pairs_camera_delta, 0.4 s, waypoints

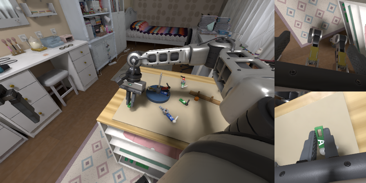R -34 57 496, -13 89 44, -89 -30 34, 14. L -308 88 229, 0 75 66, 82 -37 43, 110. Base. Head -34 41. Camera 446, 0 -75 -66

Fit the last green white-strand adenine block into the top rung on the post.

R: position x=+16 y=-17 z=+12 rotation rx=+0.0 ry=+27.2 rz=+23.9 grip=-5 | L: position x=+0 y=+0 z=+0 | base forward=+0 left=+0 turn_left=+0.0 | head pan=+0.1 tilt=+0.0
